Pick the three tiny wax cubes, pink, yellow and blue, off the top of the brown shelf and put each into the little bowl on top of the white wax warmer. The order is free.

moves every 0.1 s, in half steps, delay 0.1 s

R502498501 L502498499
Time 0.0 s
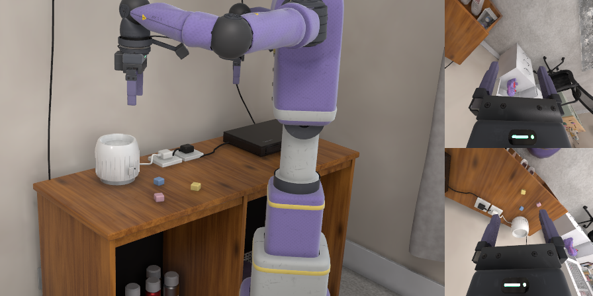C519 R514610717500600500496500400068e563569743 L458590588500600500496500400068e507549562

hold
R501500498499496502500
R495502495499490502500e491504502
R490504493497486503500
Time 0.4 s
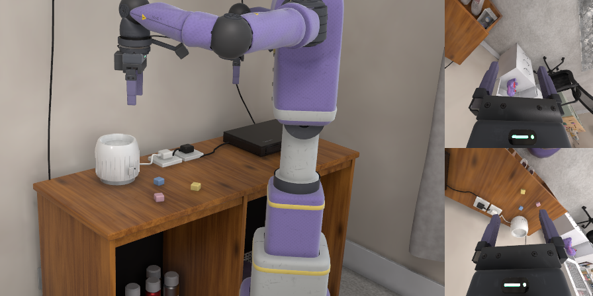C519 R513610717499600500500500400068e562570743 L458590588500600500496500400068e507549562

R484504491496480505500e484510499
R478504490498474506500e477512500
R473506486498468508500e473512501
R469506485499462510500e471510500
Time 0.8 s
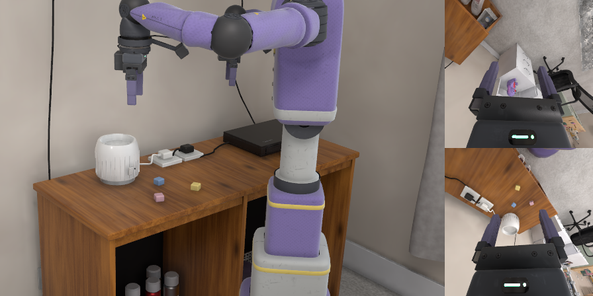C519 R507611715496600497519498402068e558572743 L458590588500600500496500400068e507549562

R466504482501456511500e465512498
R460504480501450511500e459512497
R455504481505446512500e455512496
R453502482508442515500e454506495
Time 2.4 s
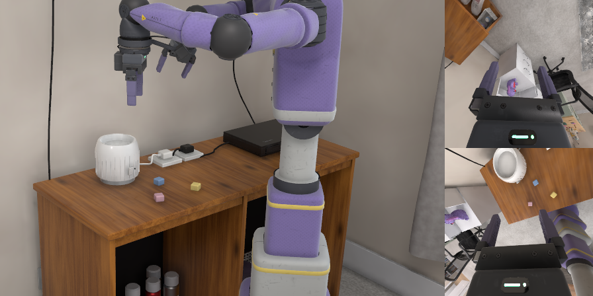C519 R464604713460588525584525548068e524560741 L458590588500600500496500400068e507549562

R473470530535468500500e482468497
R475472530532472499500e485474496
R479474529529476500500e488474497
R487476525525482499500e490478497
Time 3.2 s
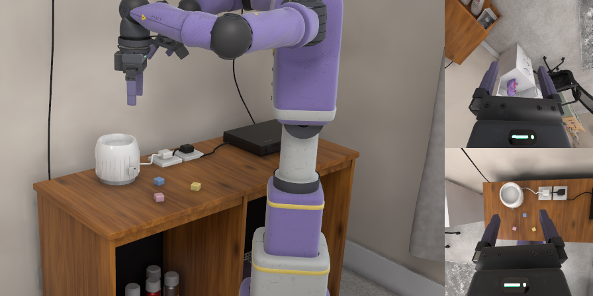C519 R456595723451577542565500576068e521551740 L458590588500600500496500400068e507549562

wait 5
R504498499
hold
hold
hold
R504502501 L502502499
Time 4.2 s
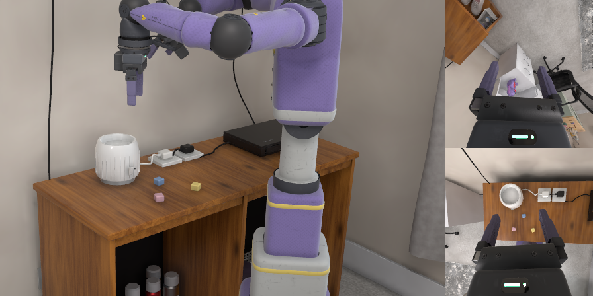C519 R456595723451576542565500576068e521551741 L458590588500600500496500400068e507549562

R504508499e495516496 L502508499e495516505
R502514499e495528496 L504514501e495528505
R502522501e495532496 L504522501e495534505
R502528501e494536498 L502528499e495538505
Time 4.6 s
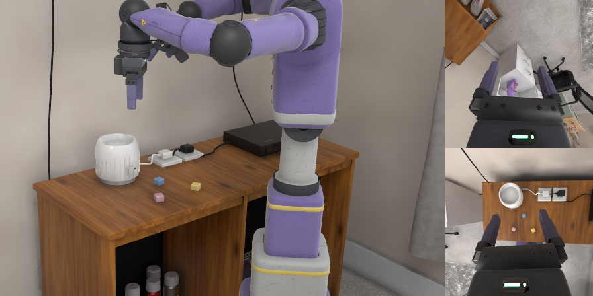C519 R456598724451576542565500576068e522555741 L458594588500600500496500400068e507554562

R502534499e494546498 L502534499e493546504
R504540499e494552498 L504540501e493552504
R504546501e494554498 L504546501e493556504
R502552501e493556496 L502554499e495558505
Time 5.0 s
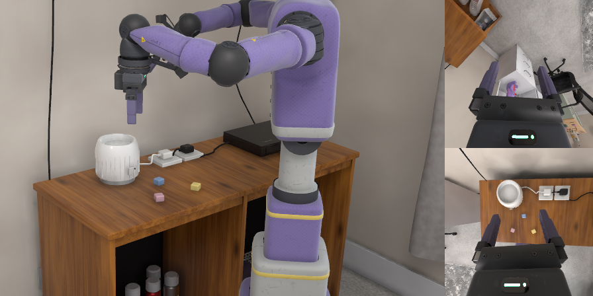C519 R456608724451577542565500576068e522566741 L458603588500600500496500400068e507566562

R502548501500500500500e493550496 L502550499e495550505
R502540499e494542498 L504538501e495542505
R504532499e494538498 L504530501e493538504
R504534499e494542498 L504534499e493542504
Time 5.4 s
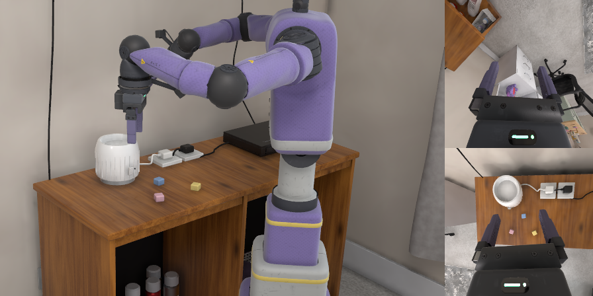C519 R456618723451577542565500576068e521576741 L458613588500600500496500400068e507576562

R502538501e492544498 L502540499e493544504
R502540501e492546498 L502542501e493546504
R502542501e494548498 L502542501e493548504
R502540501e494546498 L504538501e493546504
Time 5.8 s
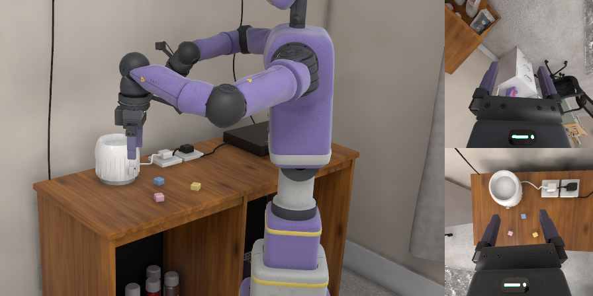C519 R456627723451577542565500576068e521586741 L458623588500600500496500400068e506586561

R504536499e494544498 L504536501e493544504
R504536499e494542498 L502536499e493542504
R502536501e492540498 L502536499e493542504
R502536501e492542498 L504538501e493542504
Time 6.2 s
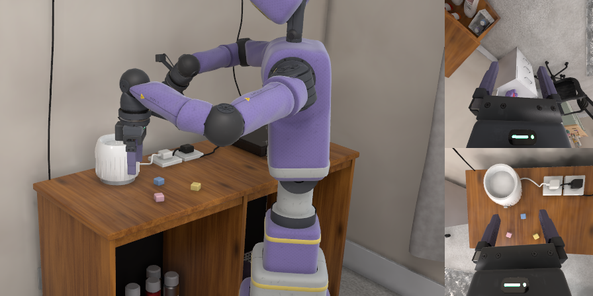C519 R456636724451577542565500576068e521595742 L458631588500600500496500400068e506595561

R502536499e492542498 L504538501e493542502
R502538499e492544498 L502536499e493544504
R502538501e492544498 L502536499e493542504
R502536501e492542498 L504538501e493542504
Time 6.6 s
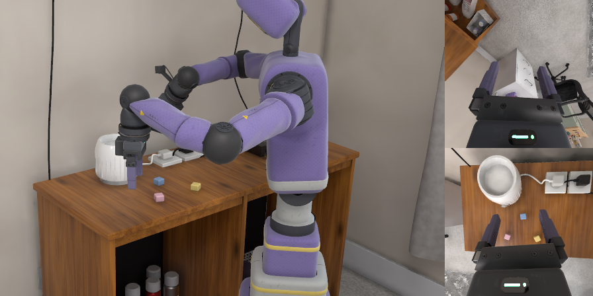C519 R456644724451577542565500576068e521605742 L458640588500600500496500400068e505605561

R502536499e492540498 L502536501e493542504
R504532499e492538498 L502532501e491538504
R504536501501500498500e494542500 L504536499e493540502
R502538501e492544498 L504538499e493544502
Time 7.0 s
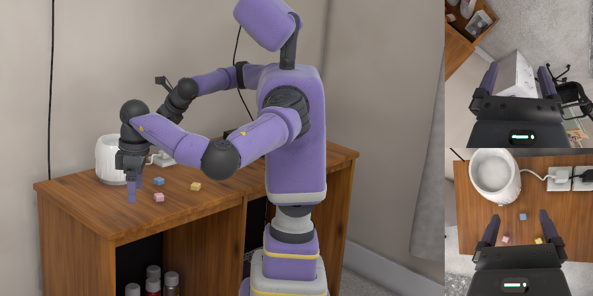C519 R456652724452577542565499576068e520613742 L458648588500600500496500400068e505614561

R502534499e494542500 L502536499e491542504
R502536499e494542500 L502536501e491542504
R502538501e494544500 L502538501e491544504
R502538501e494544500 L502538501e491546502
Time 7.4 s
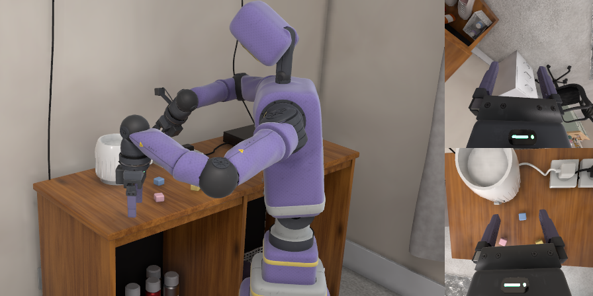C519 R456661723452577542565499576068e520623742 L458657588500600500496500400068e504623560

R502540501e494548500 L502540499e491548502
R502542501e494550500 L504542499e491550502
R502542499e494550500 L504542501e491550502
R502542499e494550500 L502542501e491550504
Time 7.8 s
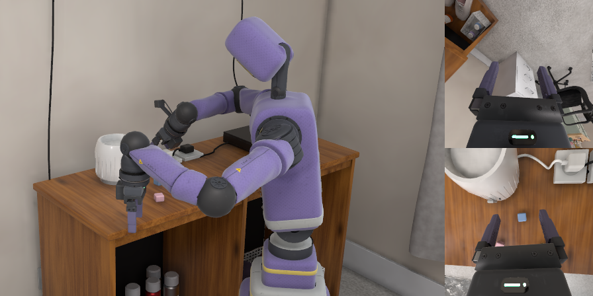C519 R456671723452577542565499576068e519633743 L458666588500600500496500400068e504634560

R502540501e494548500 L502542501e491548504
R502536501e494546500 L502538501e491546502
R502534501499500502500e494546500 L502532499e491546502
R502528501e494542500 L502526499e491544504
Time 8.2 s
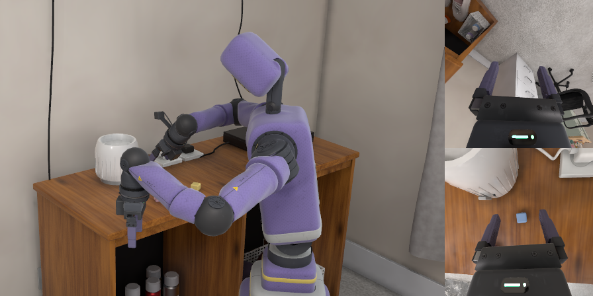C519 R456679724452577542565500576068e519643744 L458675588500600500496500400068e503644559

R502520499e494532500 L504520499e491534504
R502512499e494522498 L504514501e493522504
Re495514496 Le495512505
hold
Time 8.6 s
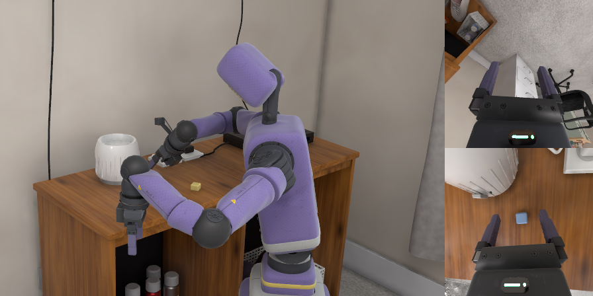C519 R456682723451577542565500576068e519648744 L458678588500600500496500400068e502649559

hold
hold
R502510499500500500480
R504520499
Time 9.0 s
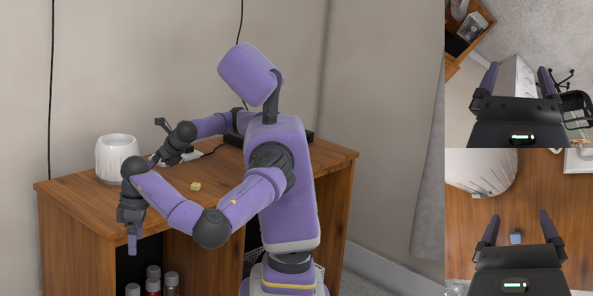C519 R456683723451577542565500576068e519648744 L458678588500600500496500400068e502649559

R506532502
R506540500
R506536500
R504528499
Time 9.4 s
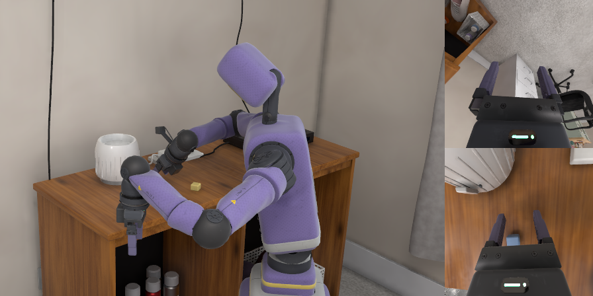C519 R457691723451577542565500576048e520651744 L458678588500600500496500400068e502649559

R502520501
R502514501
hold
hold
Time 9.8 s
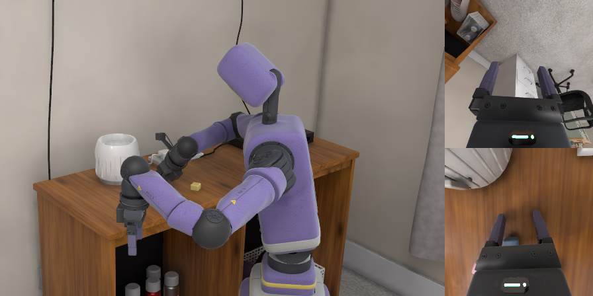C519 R457694724451577542565500576048e520652743 L458678588500600500496500400068e502649559

R502498499500500500475
hold
hold
hold
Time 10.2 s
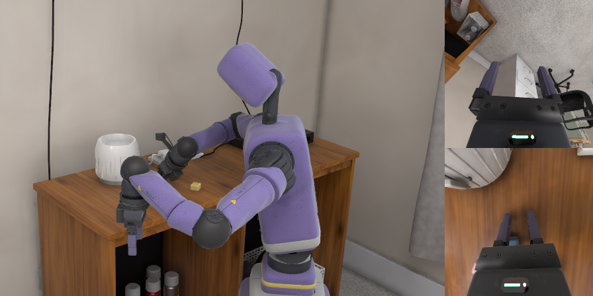C519 R457694723451577542565500576023e520652743 L458678588500600500496500400068e502649559

hold
hold
R502490501500500500508
R503478497500500500525
R508464488500502500500
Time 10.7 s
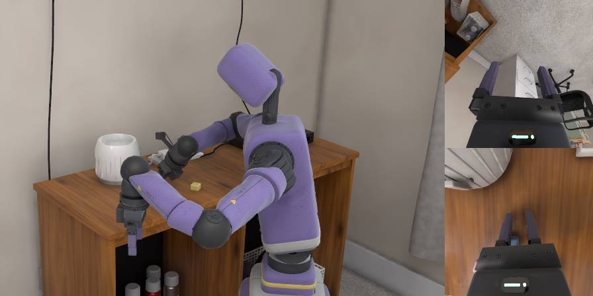C519 R457692723451577542565500576033e519651743 L458678588500600500496500400068e502649559

R512456474500504500500
R517464461502506501500
R519478455502506501500
R517490463500504500500
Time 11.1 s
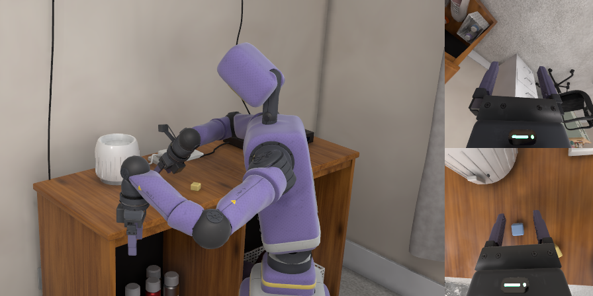C519 R460685716453576544568499573048e514652741 L458678588500600500496500400068e502649559

R511498476
R505500489
R503500497
hold
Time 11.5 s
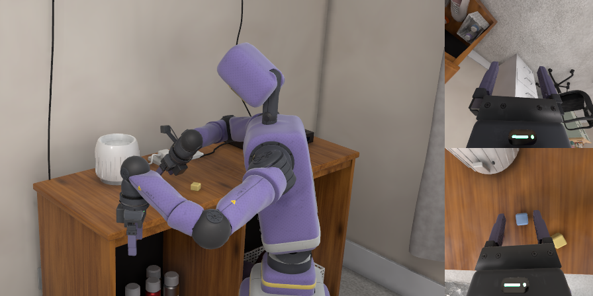C519 R462684712453576544569500573048e512654739 L458678588500600500496500400068e502649559

hold
R504506499
R506516500
R506524500499496502500
R509530498
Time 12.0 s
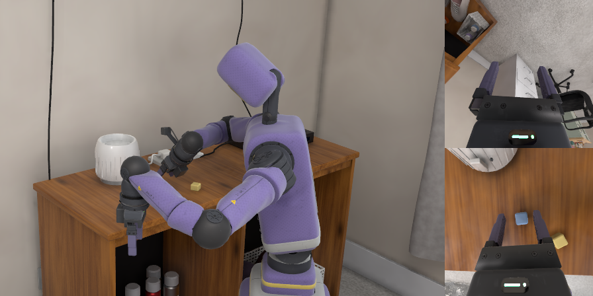C519 R462687712453576544568500573048e513655740 L458678588500600500496500400068e502649559

R506530500498498499500
R504524501
R502516499
R502508499
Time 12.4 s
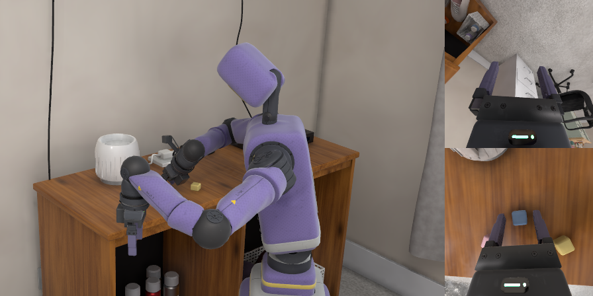C519 R463693712452577543567500574048e515656740 L458678588500600500496500400068e502649559

R502504501
hold
hold
R502498501500500500475
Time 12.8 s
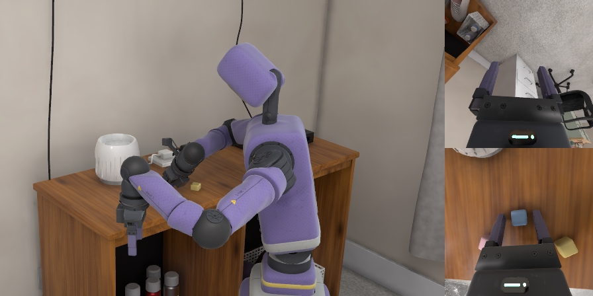C519 R463694712452577543567500574048e515657740 L458678588500600500496500400068e502649559

hold
hold
hold
hold
R502498499502500501495
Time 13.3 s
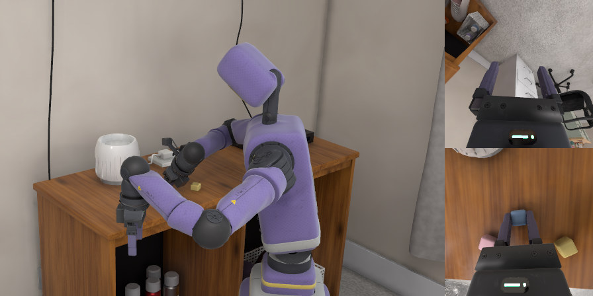C519 R463694712452577543567500574025e515656740 L458678588500600500496500400068e502649559

hold
R502500501
hold
hold
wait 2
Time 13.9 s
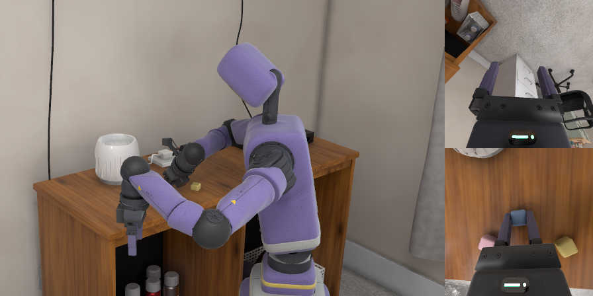C519 R463694712452576543567500574025e515657740 L458678588500600500496500400068e502649559

R502486501
R500468500500498500500
R493442502500494500500
R486422504500488500500
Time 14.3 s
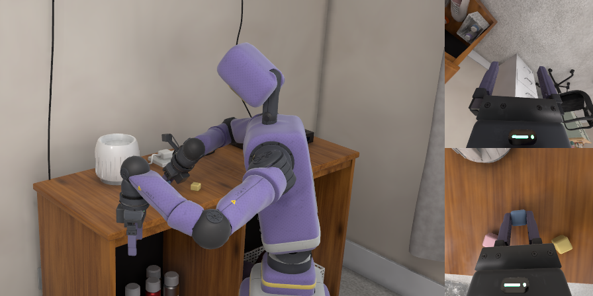C519 R462687712451577542565500576025e514654740 L458678588500600500496500400068e502649559

R477414508500480500500
R468414512499472502500
R461424514499466502500
R456436515499464502500
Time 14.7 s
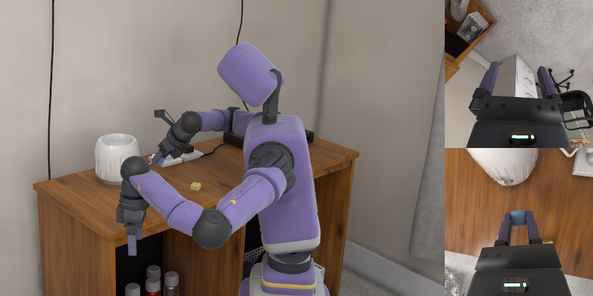C519 R455669714444577531549500587025e515646743 L458678588500600500496500400068e502649559

R449446517499464502500
R447452518499466502500
R443460519499466502500
R435468523499464502500
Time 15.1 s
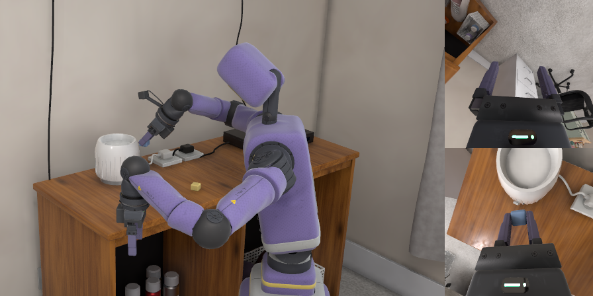C519 R443658718438577514523501597025e514642743 L458678588500600500496500400068e502649559

R426478527501468502500
R423488528501472502500
R435498525501480502500
R448508521501488502500
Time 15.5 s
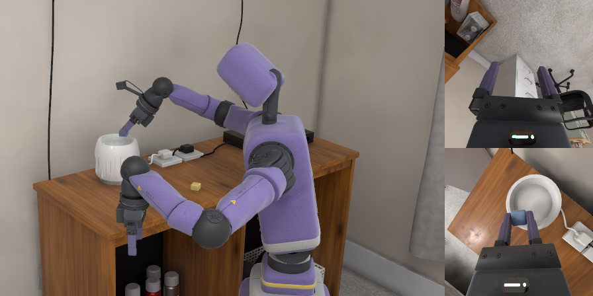C519 R426655724436577501502501600025e506642738 L458678588500600500496500400068e502649559

R465512513
R481510509
R493506504
hold
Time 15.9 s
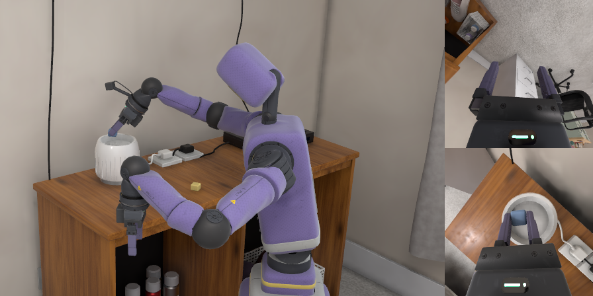C519 R420657727435576500500500600025e503642736 L458678588500600500496500400068e502649559

hold
hold
R504506499
R504512499
R504518499
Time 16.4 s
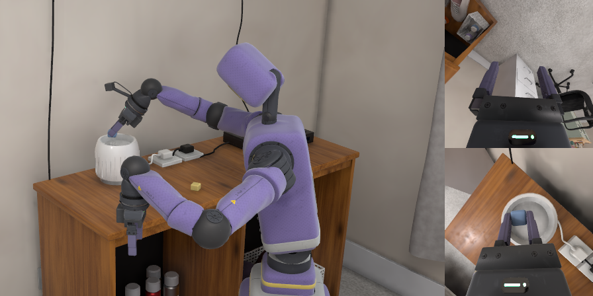C519 R421658726436576500500500600025e503643736 L458678588500600500496500400068e502649559

R506524500501500498500
R504524499
R502520499
R504514499
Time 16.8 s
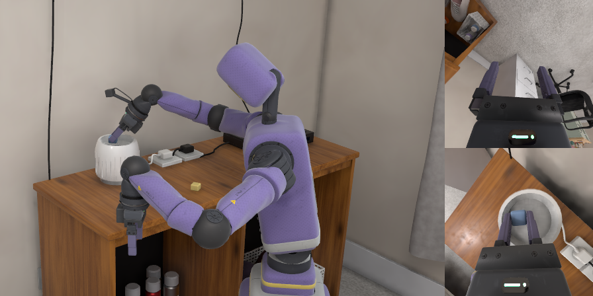C519 R421664726436577500500500600025e504645736 L458678588500600500496500400068e502649559

R504510499
R502508499
R502504499500498500510
R502500499500500500507
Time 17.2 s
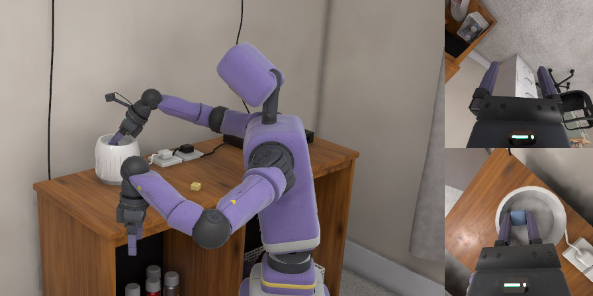C519 R421666726436577500500500600025e505646737 L458678588500600500496500400068e502649559

hold
hold
hold
hold
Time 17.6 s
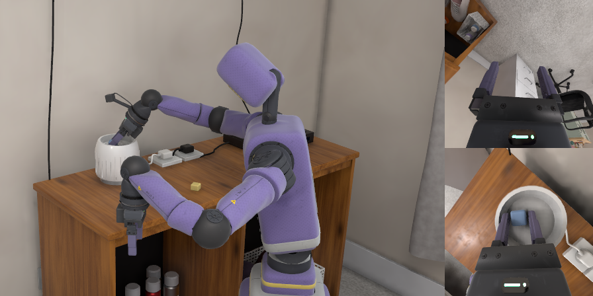C519 R421666726436577500500500600032e505646737 L458678588500600500496500400068e502649559

hold
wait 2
R504488501
R504474499
R511460491
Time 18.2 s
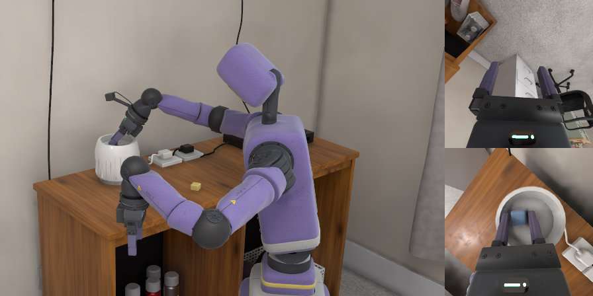C519 R421664726436577500500500600032e504645737 L458678588500600500496500400068e502649559

R520452481500504500503
R538466467500514500500e505486505
R553486453500526500511
R553502453500534500500
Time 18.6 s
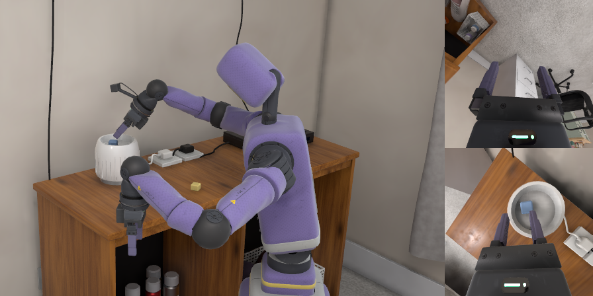C519 R429657719436577507511500599043e506642738 L458678588500600500496500400068e502649559

R546510461500536500505
R540514468500536500500
R537516471498538499500
R535518473498538499500
